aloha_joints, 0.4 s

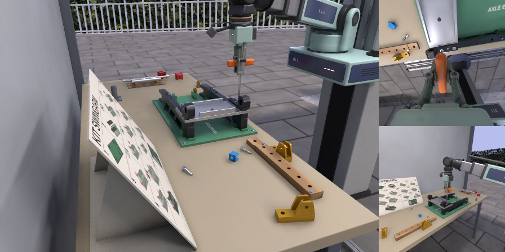R joints -19 101 52 52 0 -102 27, 570 180 1013, -2 0 -100, -14 -99 0, 16. Torso joints 642. Base. Camera 1010 989 1237, -28 -86 -43, -95 32 -3
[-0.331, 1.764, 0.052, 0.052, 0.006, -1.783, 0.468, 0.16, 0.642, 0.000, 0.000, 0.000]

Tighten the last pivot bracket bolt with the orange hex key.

[-0.317, 1.765, 0.049, 0.049, 0.028, -1.767, 1.466, 0.00, 0.641, 0.000, 0.000, 0.000]
